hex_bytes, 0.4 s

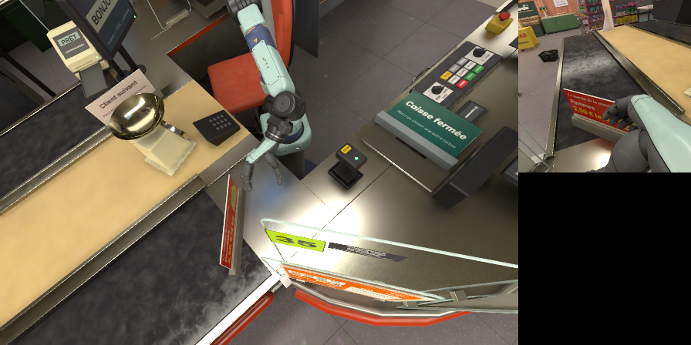R -106 730 325, 8 71 -69, -99 -2 -14, 76, tips 15 1 125, 21 92 125, 4 93 126, -13 93 122, -27 91 109. Camera 949, -15 89 44, 99 16 0

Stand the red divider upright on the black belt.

8E7C4189E71986E92034B800800800800800800800800800800800800800800800
